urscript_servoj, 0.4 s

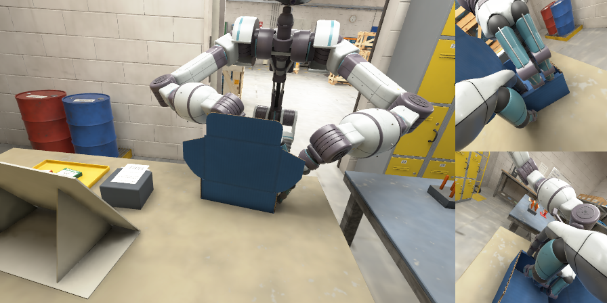R joints 83 35 -68 99 97 -54 -44, 651 68 95, 0 25 -97, -6 97 24, 25, tips 22 36 153, 29 81 155, 6 81 154. L joints 85 41 -71 88 96 -61 -51, 726 96 26, 1 -1 -100, -4 100 -1, 7, tips 22 -44 152, 30 -72 153, 6 -72 154. Torso joints 460. Base. Camera 1394 98 498, -87 -23 -44, -28 96 6
servoj([1.4429, 0.6045, -1.1950, 1.7334, 1.6886, -0.9500, -0.7727]) # right
rq_move(201) # right
set_thumb([0.022, 0.036, 0.153]) # right
set_index([0.029, 0.081, 0.155]) # right
set_middle([0.006, 0.081, 0.154]) # right
servoj([1.4791, 0.7104, -1.2414, 1.5426, 1.6678, -1.0687, -0.8959]) # left
rq_move(240) # left
set_thumb([0.022, -0.044, 0.152]) # left
set_index([0.030, -0.072, 0.153]) # left
set_middle([0.006, -0.072, 0.154]) # left
set_torso([0.460])
set_base([0.000, 0.000, 0.0000])

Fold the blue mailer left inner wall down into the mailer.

servoj([1.4413, 0.6001, -1.2110, 1.7167, 1.6718, -0.9587, -0.7688]) # right
rq_move(234) # right
set_thumb([0.022, 0.035, 0.153]) # right
set_index([0.030, 0.081, 0.154]) # right
set_middle([0.006, 0.072, 0.153]) # right
servoj([1.4807, 0.7056, -1.2415, 1.5345, 1.6690, -1.0706, -0.8987]) # left
rq_move(255) # left
set_thumb([0.022, -0.050, 0.151]) # left
set_index([0.030, -0.069, 0.153]) # left
set_middle([0.006, -0.069, 0.153]) # left
set_base([0.000, 0.000, 0.0001])
